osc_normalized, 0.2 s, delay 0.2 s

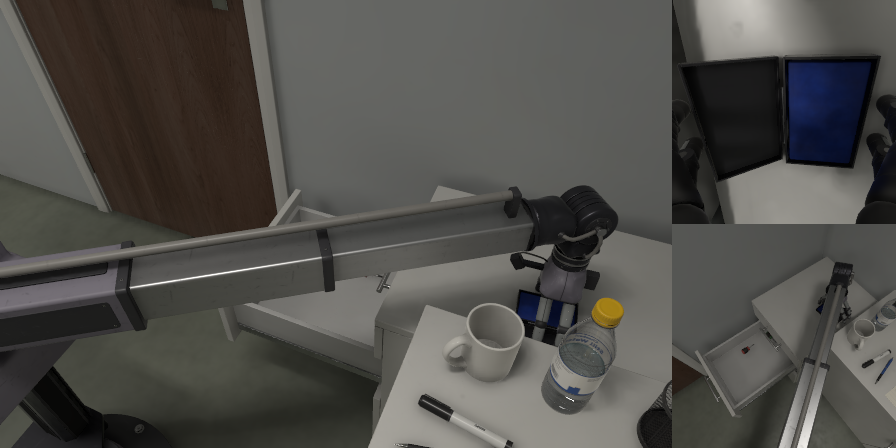R 898 541 628, 1 -13 -99, -8 99 -13, 126, tips 18 -84 140, 18 83 141, -18 83 141, -18 -82 141. Camera 811 -127 1485, -31 63 -71, 91 41 -4

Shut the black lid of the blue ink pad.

[0.000, -0.002, 0.000, 0.000, 0.000, 0.000, -1.00, 0.000, 0.005, 0.006, 0.000, 0.009, 0.001, 0.000, 0.003, 0.005, 0.000, 0.001, 0.007]
